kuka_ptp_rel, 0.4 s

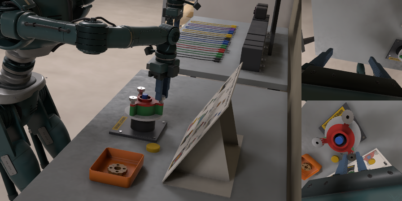R joints 92 15 -97 79 -86 85 84, 505 -34 958, -1 0 -100, 36 93 0, 25. L joints 112 66 -102 101 -80 96 -145, 440 352 1062, 0 0 -100, 0 -100 0, 110. Torso joints 407. Base. Camera 841 -1533 1540, -22 90 -37, 96 27 8

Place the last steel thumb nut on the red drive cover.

R: PTP_REL {A1 2.05, A2 -0.13, A3 -2.70, A4 -0.11, A5 2.72, A6 -2.09, A7 50.53}
R: GRIP(13.6)
L: PTP_REL {A1 0.20, A2 -0.08, A3 0.11, A4 -0.16, A5 0.15, A6 0.28, A7 -0.04}
SET_torso({t1 -2.2})
